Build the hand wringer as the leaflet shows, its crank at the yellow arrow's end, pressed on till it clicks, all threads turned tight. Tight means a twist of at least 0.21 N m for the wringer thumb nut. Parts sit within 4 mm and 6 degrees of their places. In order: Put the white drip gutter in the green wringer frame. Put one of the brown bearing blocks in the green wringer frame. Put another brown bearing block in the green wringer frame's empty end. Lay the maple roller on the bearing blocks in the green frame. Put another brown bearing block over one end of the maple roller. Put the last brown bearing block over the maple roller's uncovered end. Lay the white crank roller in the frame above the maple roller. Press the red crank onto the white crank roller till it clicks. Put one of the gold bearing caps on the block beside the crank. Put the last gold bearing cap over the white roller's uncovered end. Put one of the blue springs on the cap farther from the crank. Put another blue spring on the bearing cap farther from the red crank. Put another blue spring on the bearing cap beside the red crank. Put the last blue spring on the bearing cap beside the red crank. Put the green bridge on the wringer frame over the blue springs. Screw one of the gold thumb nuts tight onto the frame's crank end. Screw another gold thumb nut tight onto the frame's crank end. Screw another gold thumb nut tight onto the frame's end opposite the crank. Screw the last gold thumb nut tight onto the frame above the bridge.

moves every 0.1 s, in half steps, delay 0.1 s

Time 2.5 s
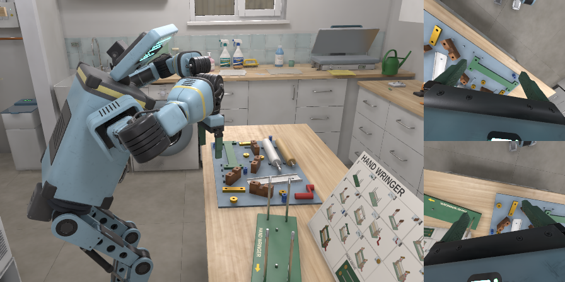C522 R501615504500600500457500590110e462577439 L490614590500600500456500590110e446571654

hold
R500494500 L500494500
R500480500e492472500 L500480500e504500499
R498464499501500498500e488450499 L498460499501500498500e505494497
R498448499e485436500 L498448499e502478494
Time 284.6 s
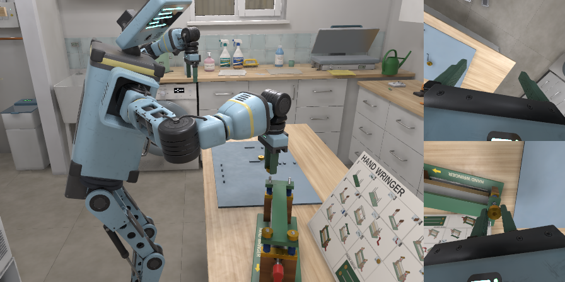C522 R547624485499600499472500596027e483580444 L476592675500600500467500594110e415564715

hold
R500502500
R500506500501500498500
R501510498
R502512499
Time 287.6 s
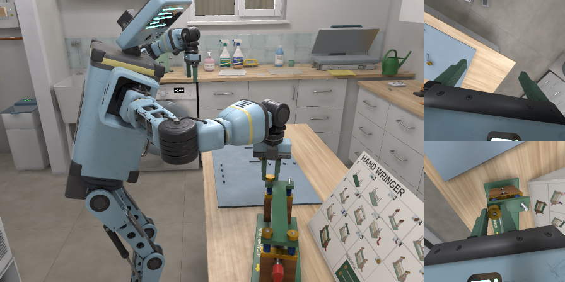C522 R547632485500600499598500479027e482581444 L476592675500600500467500594110e415564715

R499502498500610500500
R499502498500608500500
R499502498500608500500
R499502498500610500500
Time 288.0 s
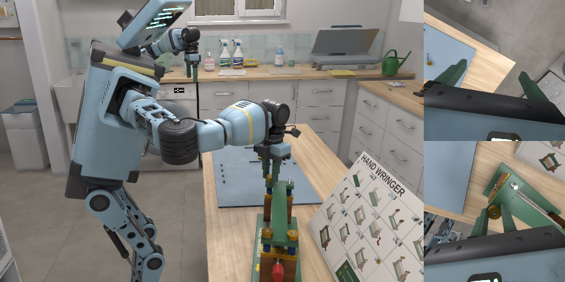C522 R547632485500600499553499415027e482581444 L476592675500600500467500594110e415564715

R499502498502608501500
R498502499502608501500
R498502499500610500500e500496500
R498502499500608500500
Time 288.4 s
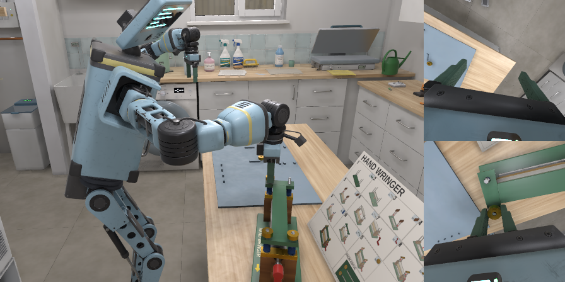C522 R547632485501600499474499403027e482581444 L476592675500600500467500594110e415564715

R498502499502608501500
R498502499502608501500
R498502499502608501500
R500502500502608501500
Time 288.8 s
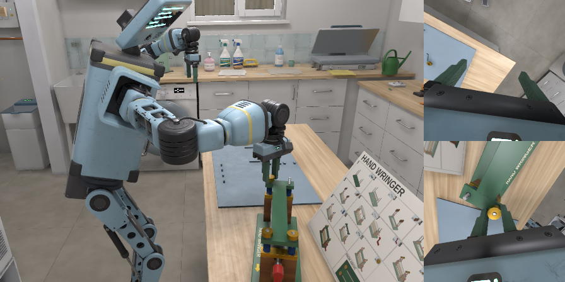C522 R547632485501600499408500461027e482581444 L476592675500600500467500594110e415564715

R500502500502610501500
R500502500502608501500
R500502500500604500500
R500502500500588500500
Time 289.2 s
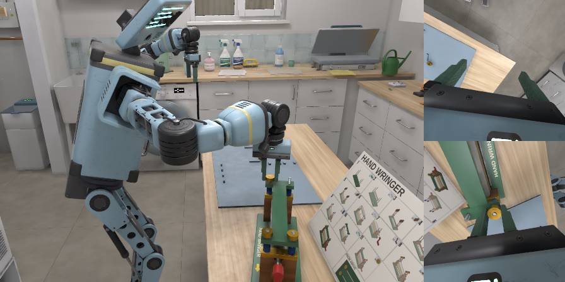C522 R547632485500600499405500530027e482581444 L476592675500600500467500594110e415564715

R500502500500566500500
R500502500501536498500
hold
R500502500500502500500
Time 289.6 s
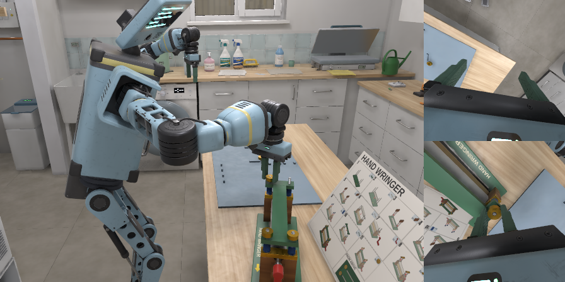C522 R547632485501600499424501565027e482581444 L476592675500600500467500594110e415564715

hold
hold
R500502500500476500510
R500502500500448500508e502494501
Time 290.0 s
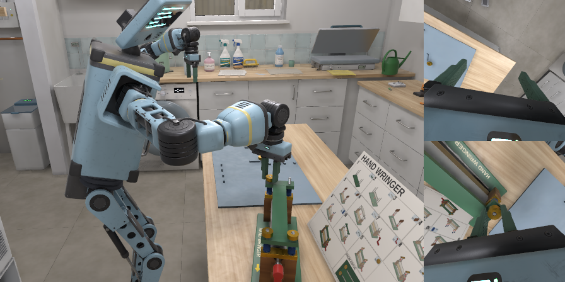C522 R547632485500600499423501564027e482581444 L476592675500600500467500594110e415564715

R500500500500422500500
R502498501500404500500
R500500500500398500500
R500500500498396499500
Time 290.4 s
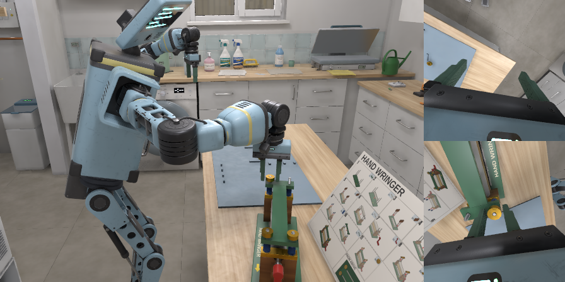C522 R547632485500600499400500509035e482581444 L476592675500600500467500594110e415564715

R500500500498396499500
R500500500500396500500
R500500500500394500500
R500500500500396500500
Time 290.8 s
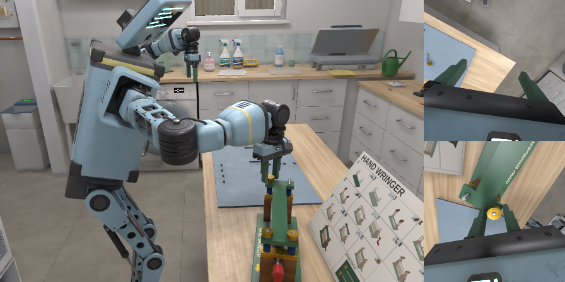C522 R547632485500600499423500436035e482581444 L476592675500600500467500594110e415564715

R500500500498396499500
R500500500498394499500
R500500500500394500500
R500500500500396500500e497492497
